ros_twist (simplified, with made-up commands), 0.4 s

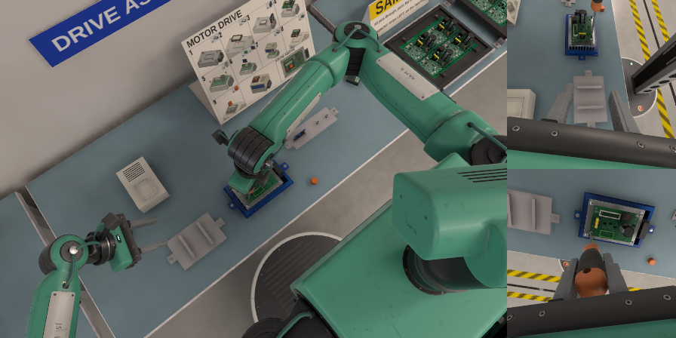R 392 63 212, 1 1 -100, 35 -93 -1, 32. L 426 312 223, -13 -72 -68, -98 18 -1, 48. Base. Camera 174 228 1064, 27 -22 -94, -62 -79 1

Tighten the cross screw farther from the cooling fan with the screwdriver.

right_twist: {linear: {x: -0.003, y: 0.004, z: -0.001}, angular: {x: -0.01, y: -0.02, z: 2.08}}
right_gripper: {position: 0.012}
left_twist: {linear: {x: 0.000, y: 0.000, z: 0.000}, angular: {x: 0.00, y: 0.00, z: 0.00}}
left_gripper: {position: 0.048}
cmd_vel: {linear: {x: 0.000, y: 0.000}, angular: {z: 0.000}}
